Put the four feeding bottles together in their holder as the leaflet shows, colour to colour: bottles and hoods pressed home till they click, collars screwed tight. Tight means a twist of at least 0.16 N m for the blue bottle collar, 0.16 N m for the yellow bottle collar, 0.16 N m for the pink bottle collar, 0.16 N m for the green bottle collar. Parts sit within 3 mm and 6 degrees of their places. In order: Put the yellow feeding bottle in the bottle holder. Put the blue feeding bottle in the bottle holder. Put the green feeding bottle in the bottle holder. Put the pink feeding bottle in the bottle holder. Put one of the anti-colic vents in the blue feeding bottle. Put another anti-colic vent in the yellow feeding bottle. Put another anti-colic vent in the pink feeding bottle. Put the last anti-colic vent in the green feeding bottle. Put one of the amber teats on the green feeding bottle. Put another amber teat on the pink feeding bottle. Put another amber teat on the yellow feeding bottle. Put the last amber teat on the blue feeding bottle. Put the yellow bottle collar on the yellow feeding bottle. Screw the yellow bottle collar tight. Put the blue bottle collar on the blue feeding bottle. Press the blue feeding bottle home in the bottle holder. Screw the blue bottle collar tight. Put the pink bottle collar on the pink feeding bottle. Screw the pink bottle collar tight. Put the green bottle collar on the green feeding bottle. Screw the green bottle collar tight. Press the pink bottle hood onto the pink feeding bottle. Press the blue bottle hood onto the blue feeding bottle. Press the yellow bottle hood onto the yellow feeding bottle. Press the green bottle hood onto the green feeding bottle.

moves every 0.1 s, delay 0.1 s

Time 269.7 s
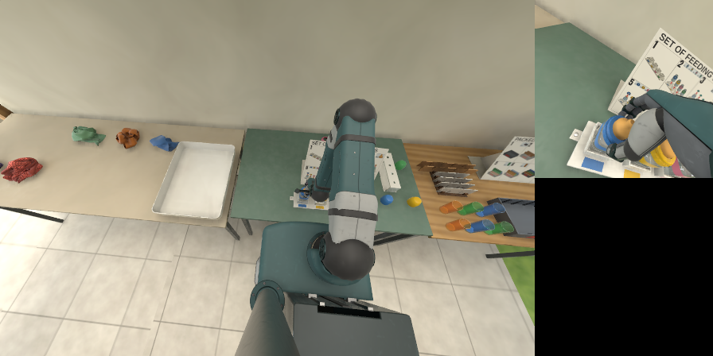C562 R550726350483598497536510593050t513514624i524579625m506579625e554586341

R504502497505520511500t505513499
R503502497504514508500
R502502498503508504500
hold
Rt507513499
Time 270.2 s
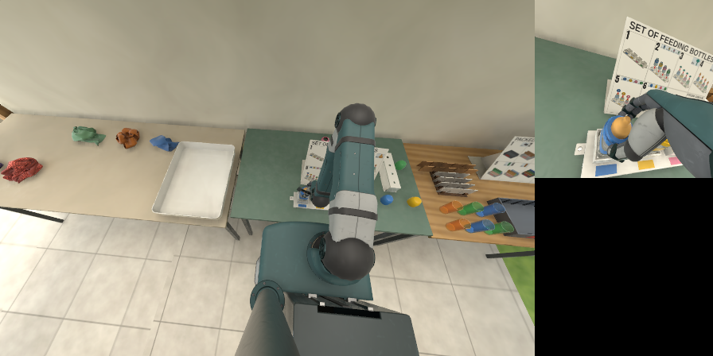C562 R550726349470595510557509582050t512515624i524579626m507580625e557590342

hold
hold
R501501500498498499500
R501501500497495497500t506510499i499496499m499494499
Rt502503500i500499500m500498500
R501500500499499499500t499499500i500501500m500501500
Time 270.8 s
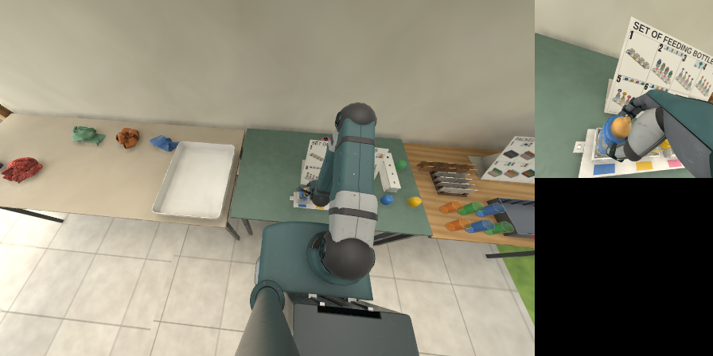C562 R550726349471595508554510584050t514514624i524579625m507580625e556589342

R501499500t499497500i500503500m500503500
Rt499495500i500505500m500505500
Rt501494500i500505500m500506500
Rt501496500m500503500
Rt502499500
